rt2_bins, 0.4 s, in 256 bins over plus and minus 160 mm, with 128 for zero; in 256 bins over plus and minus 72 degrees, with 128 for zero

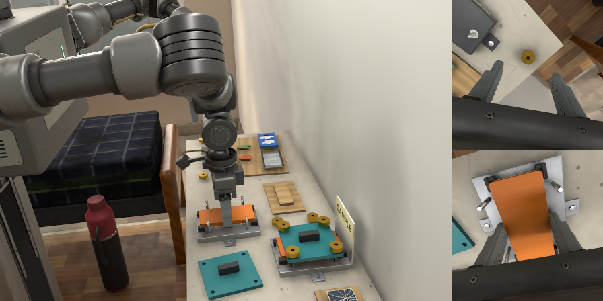R 471 -90 35, 0 0 -100, -6 100 0, 57. L 409 375 78, 0 0 -100, -57 82 0, 65. Camera 491 -902 592, -1 90 -44, 100 -3 -8

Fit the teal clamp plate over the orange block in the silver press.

0 128 127 135 128 128 128 88 128 128 128 128 128 128 104
